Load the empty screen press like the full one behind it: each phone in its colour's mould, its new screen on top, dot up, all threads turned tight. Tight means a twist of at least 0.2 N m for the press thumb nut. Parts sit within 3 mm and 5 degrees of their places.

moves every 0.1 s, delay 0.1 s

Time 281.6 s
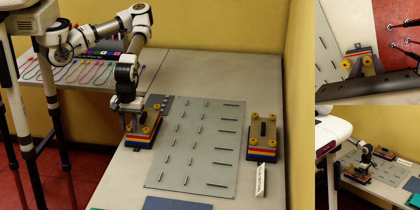C531 R467718570500600500400500500032e478640658

R500500500500441500500
R500500500500441500500
R500500500500441500500
R500500500500441500500
R500500500500441501500
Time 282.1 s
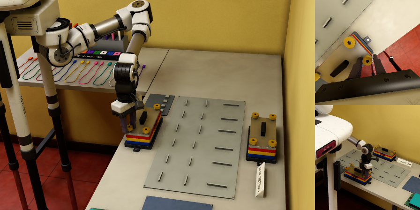C531 R467718570500600500451500413032e478637658

R500500500500441501500
R500500500500441500500
R500500500500441500500
R500500500500444500468
R500500500500464500500
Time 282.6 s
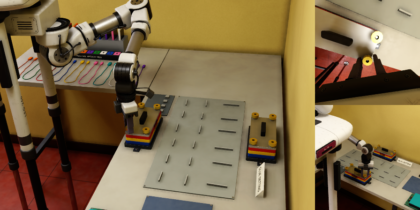C531 R467718570500600499552499414032e477633657

R499500500500486500500
hold
hold
hold
R500500500500504500500
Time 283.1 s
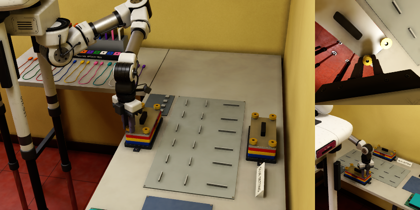C531 R467718570500600499569499428024e477633657

R500500500500524500500
R500500500500545500500
R500500500500556500500
R500500500500559500500e501509502
R500500500500559500500
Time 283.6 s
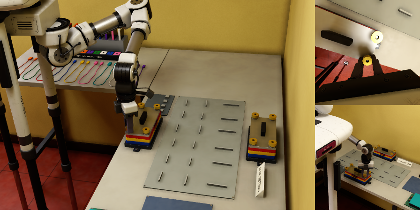C531 R467719570500600499513500401024e477635657

R500500500500559500500
R500500500500559499500
R500500500500559499500
R500500500500559500500
R500500500500559500500
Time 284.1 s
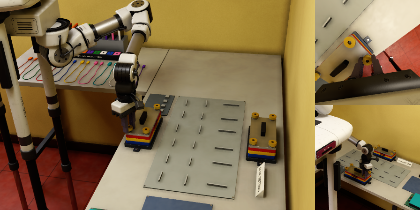C531 R467719571500600500420500440024e478638658

R500500500500560500500
R500500499500560500500
R500500499500559500500
R500500499500559500500
R500500499499559500500
